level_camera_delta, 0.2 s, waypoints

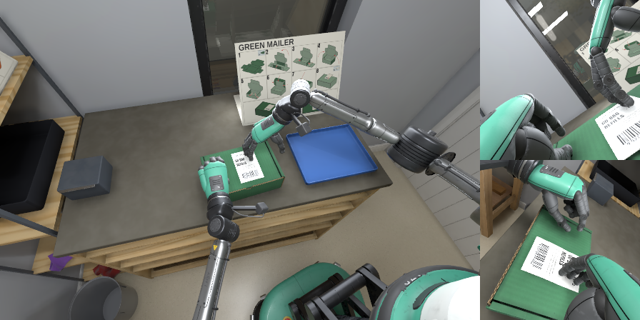R 89 580 406, 17 98 -7, -98 16 -13, 90, tips 15 -4 125, 21 98 125, 4 103 125, -12 98 122, -27 96 106. L -64 583 355, -14 71 69, 16 70 -69, 5, tips 15 -33 124, 15 -62 126, 6 -44 74, -10 -40 66, -21 -39 60. Base. Camera 679, 1 84 55, 100 -1 0

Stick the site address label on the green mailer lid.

R513504487500500498498t500500499m499496501r500500500l499502498 L499505501499500500511t498510501i500500500m500500500r500500500l500500500 B500500500
